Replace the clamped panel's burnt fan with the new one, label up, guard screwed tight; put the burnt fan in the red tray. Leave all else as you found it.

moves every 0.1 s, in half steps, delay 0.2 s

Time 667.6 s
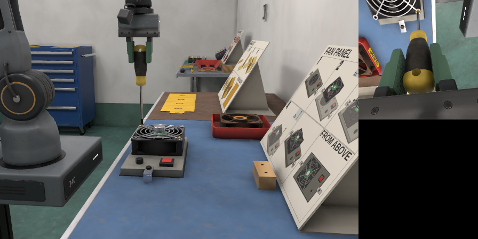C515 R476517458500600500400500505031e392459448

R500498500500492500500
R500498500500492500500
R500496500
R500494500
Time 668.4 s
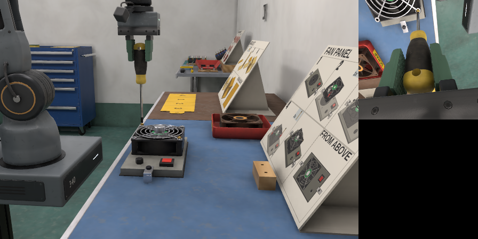C515 R476516458500600500400500508031e392459448

hold
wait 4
R498500501500480500500
R498498501500446500500
R499498498500424500500
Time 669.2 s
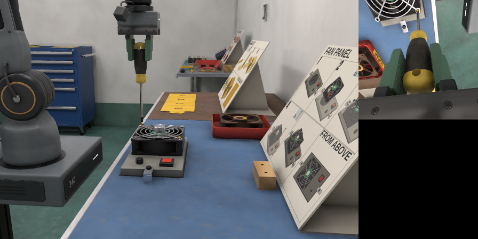C515 R476516458500600500400500506031e392459448

R501498497500416500500
R499500498500414500500
R500500500500414500500
R502500499500416500500
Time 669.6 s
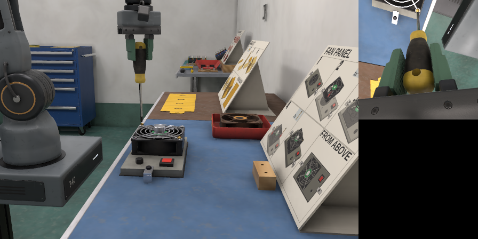C515 R476516458500600500412500452031e392459448

R503500503498416501500
R501500502498414501500
R500500500500414500500
R497500499500414500500
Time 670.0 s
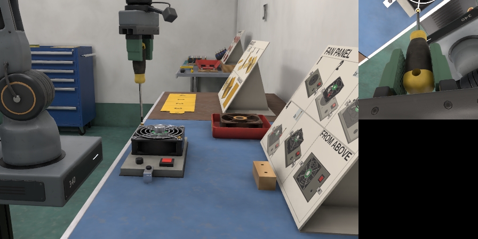C515 R476516458500600499458500409031e392459448

R499500498500414500500
R499500498500412500500
R500500500500414500500
R500500500500416500500
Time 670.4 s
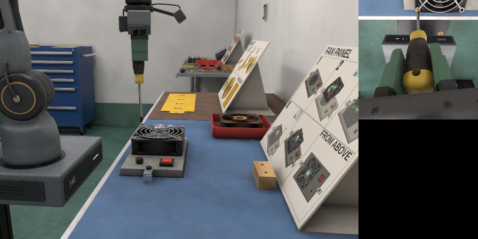C515 R476516458501600500521500402031e392459448

R499500498500414500500
R499498498500414500500
R500498500500414500500
R501498504498414501500
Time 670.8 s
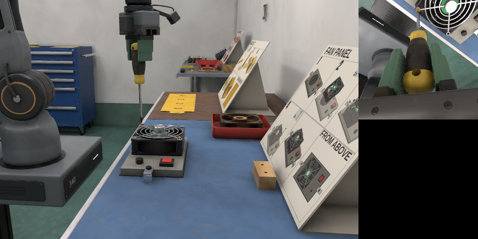C515 R476516458501600500576500435031e392459448

R501500502498414501500
R499500498500434500500
R499500496502468499500
hold
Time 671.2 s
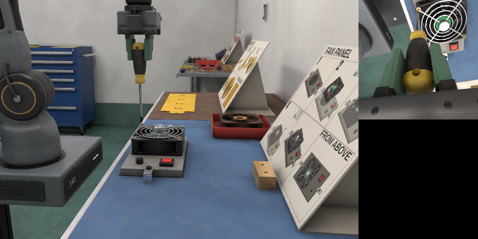C515 R476516459500600500600500491031e392459448

hold
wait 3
R503498501
hold
hold
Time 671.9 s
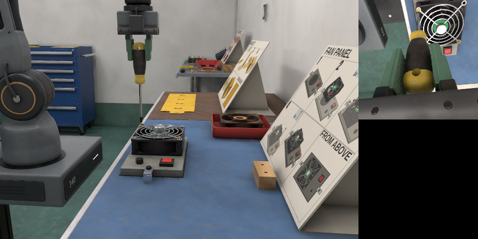C515 R476516458500600501600500499031e392459448

R501500502
hold
hold
hold
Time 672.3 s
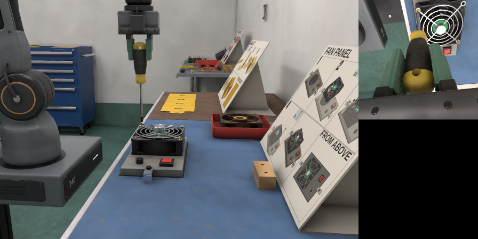C515 R476516459500600501600500499031e392459448

hold
hold
hold
R499498498
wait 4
R499500498
hold
hold
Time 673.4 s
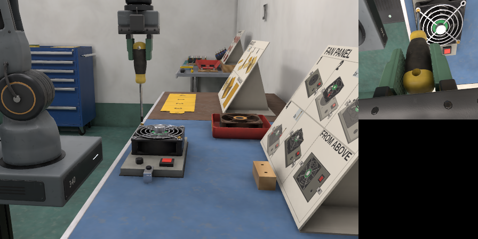C515 R476515458500600501600500499031e392459448

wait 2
R500502500
R500504500
R500504500
R500504500
R500504500
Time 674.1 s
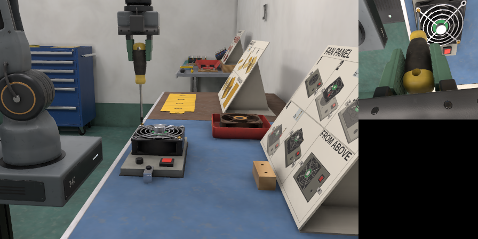C515 R476516458500600501600500499031e392459448

R500506500
R500506500
hold
hold
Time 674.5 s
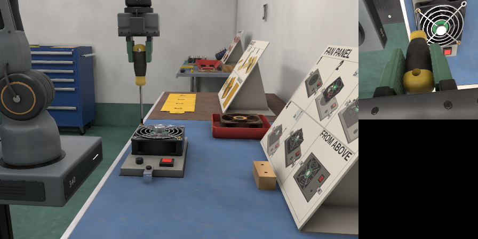C515 R476517458501600501600499499031e392459448

hold
hold
R500506500
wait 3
R501508502498510501500
R501508502498532501500
R500506500500548500500
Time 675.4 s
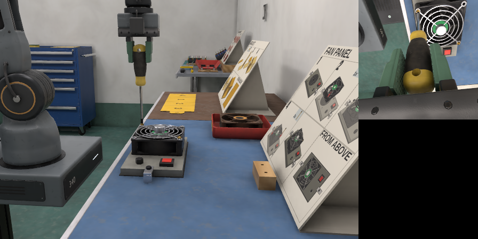C515 R476517458501600501600499498031e392459448

R500506500500554500500
R500506500500556500500
R502506499501556502500
R502506499501554502500
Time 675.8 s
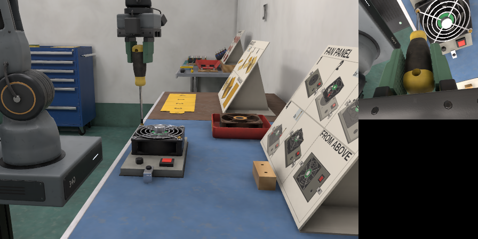C515 R476517459501600500593499464031e392459448

R500508500500554500500
R500508500500554500500
R500506500500554500500
R500506500500554500500
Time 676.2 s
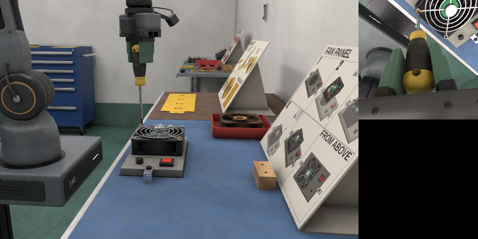C515 R476517458501600500572499431031e393459448

R500508500500554500500
R500506500500556500500
R500506500500556500500
R500508500500554500500
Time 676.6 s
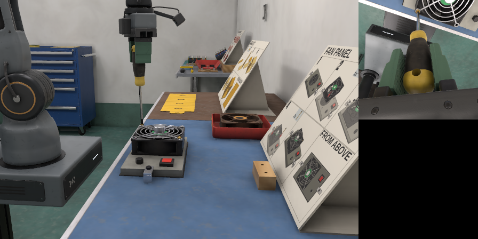C515 R476517458501600500539499408031e393459448

R499508498502554499500
R500506500500554500500
R500506500500554500500
R500508500500554500500
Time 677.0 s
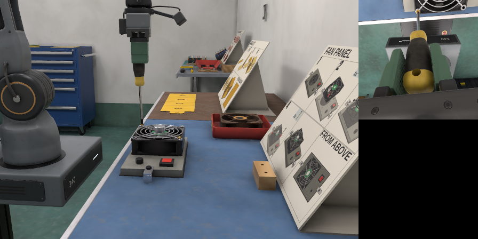C515 R476517458501600500500500400031e392459448

R500508500500556500500
R500508500500556500500
R504506499501556502500
R504506499501554502500
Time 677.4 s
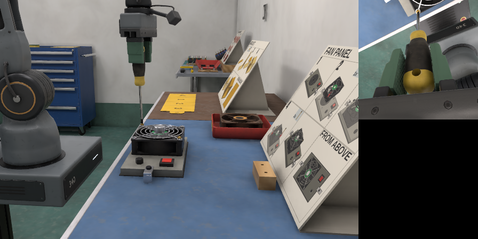C515 R476517458501600499461500408031e392459448

R500508500500554500500
R498506501499554498500
R500506500500554500500
R500506500500556500500
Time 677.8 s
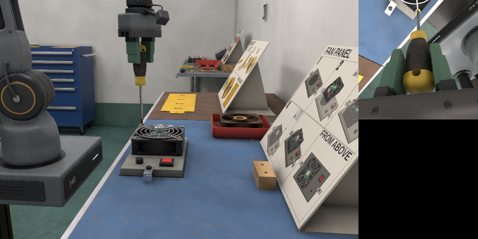C515 R476517458500600500428500430031e393459448

R500508500500556500500
R500508500500554500500
R500506500500554500500
R500506500500556500500
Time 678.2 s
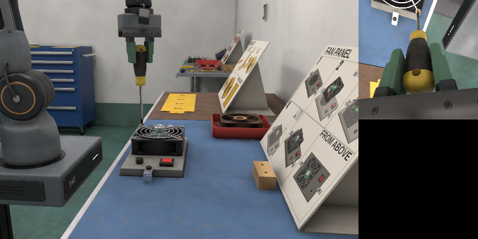C515 R476517458500600499407500464031e393459448

R500508500500556500500
R500502500500540500500
R500498500500516500500
R500496500500498500500
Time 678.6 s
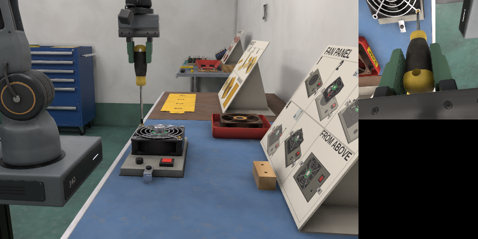C515 R476517458500600500400500502031e392459448

R500496500500492500500
R500498500500492500500
R500496500
hold
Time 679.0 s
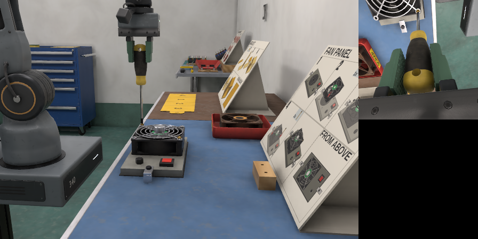C515 R476517458500600499400500502031e392459448

R500496500
R500496500
hold
hold
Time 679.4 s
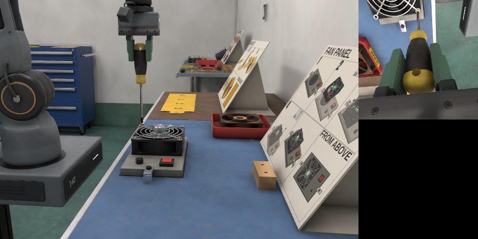C515 R476516458500600499400500501031e392459448

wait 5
R499498498500480500500
R499498498500446500500
R500500500500424500500
R500500500500416500500
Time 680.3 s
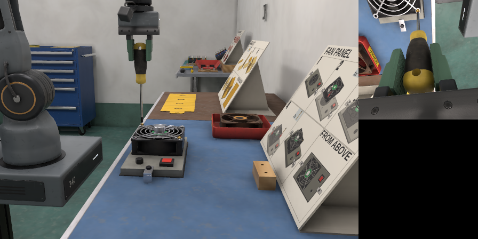C515 R476516458500600499400500495031e392459448

R500500500500414500500
R499500498500416500500
R499500498500414500500
R499500498500414500500
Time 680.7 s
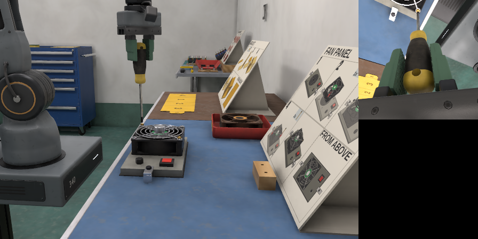C515 R476516458501600500420500440031e392459448

R499500503498414501500
R501500502498414501500
R500498500500414500500
R499498498500414500500
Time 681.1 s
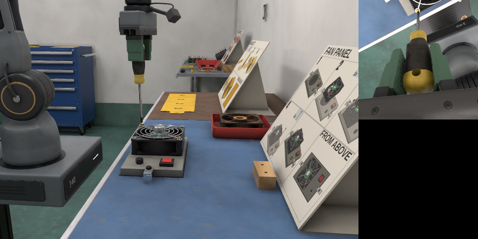C515 R476516458501600500472500404031e392459448

R499500498500414500500
R500500500500414500500
R500500500500416500500
R500500500500414500500
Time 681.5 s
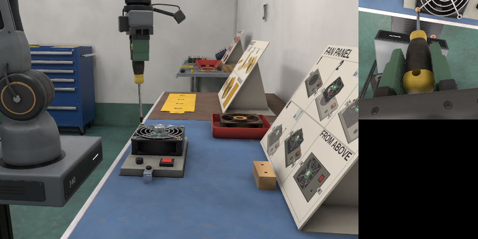C515 R476516458501600500536500407031e392459448

R501500502498414501500
R503500501498414501500
R502500499500414500500
R500500500500414500500
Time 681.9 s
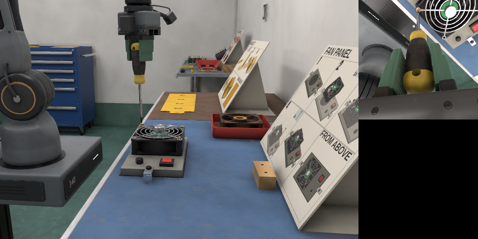C515 R476516458500600500584500446031e392459448

R500498500500432500500
R500498500500466500500
hold
hold
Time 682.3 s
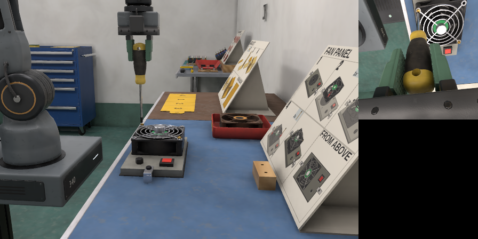C515 R476516459500600500600500502031e392459448

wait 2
R500500500
R502502499
R502504499
R500506500
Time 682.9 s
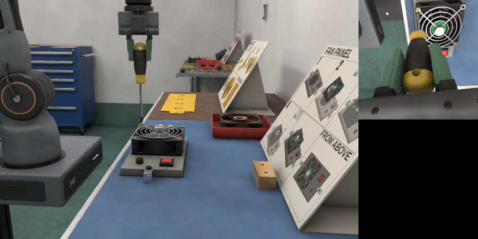C515 R476516459500600500600500506031e392459448

hold
R500504500
R500506500
R500506500
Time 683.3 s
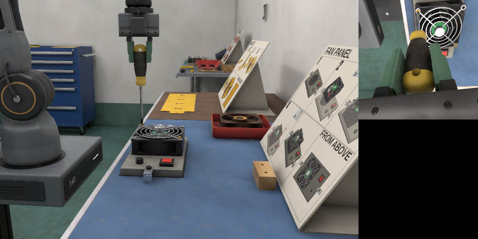C515 R476517459500600500600500506031e392459448

hold
hold
R500504500
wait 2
R499506498
hold
R500508500
R499508498500512500500
R500508500500534500500
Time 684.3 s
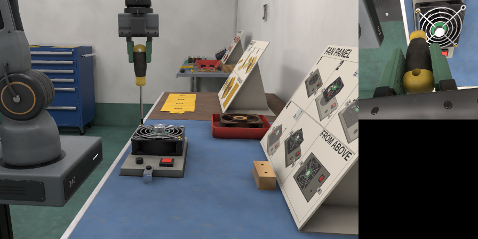C515 R476517459501600500600499506031e392459448

R500506500500548500500
R503506501499552503500
R502506499501554502500
R500508500500554500500
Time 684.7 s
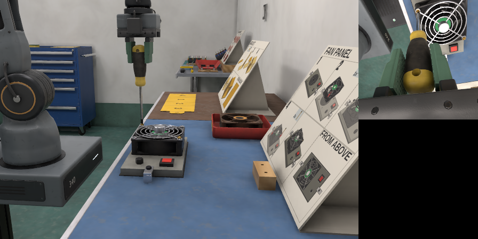C515 R476517459501600500598499481031e392459448

R500508500500556500500
R500508500500556500500
R500506500500556500500
R500506500500554500500
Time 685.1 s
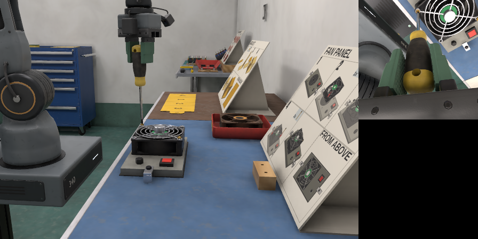C515 R477517458501600500583500444031e392459448

R500508500500554500500
R500508500500554500500
R500508500500554500500
R500506500500554500500
